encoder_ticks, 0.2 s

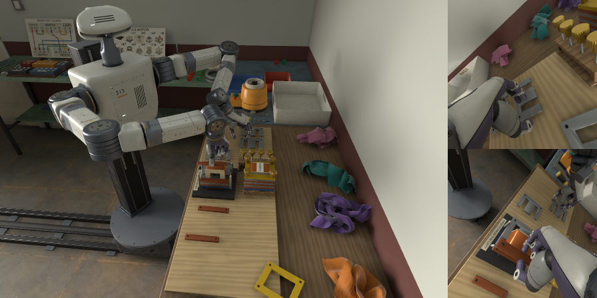R joints 95 11 -94 76 109 -80 -59, 535 25 141, 19 -30 -93, -49 79 -36, 6, tips 17 32 107, 19 61 108, 7 45 63, -10 43 56, -22 42 51. L joints 101 71 -119 135 42 -85 110, 440 327 67, 2 1 -100, -78 -62 -2, 41, tips 15 -19 124, 23 -75 125, 6 -75 125, -10 -40 66, -22 -39 59. Torso joints 616. Base. Camera 1062 -536 807, -51 61 -61, 77 63 -2
3134,2177,981,2914,3292,1142,1378,6,17,32,107,19,61,108,7,45,63,-10,43,56,-22,42,51,3196,2856,692,3585,2524,1076,3301,41,15,-19,124,23,-75,125,6,-75,125,-10,-40,66,-22,-39,59,616,0,0,2048

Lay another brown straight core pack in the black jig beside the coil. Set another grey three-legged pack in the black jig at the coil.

3169,2056,938,2908,3237,1128,1492,0,19,50,96,22,42,96,7,44,63,-10,43,56,-21,41,51,3203,2994,681,3566,2487,1156,3172,42,15,-19,124,23,-75,125,6,-75,125,-10,-40,66,-21,-38,60,617,0,0,2048
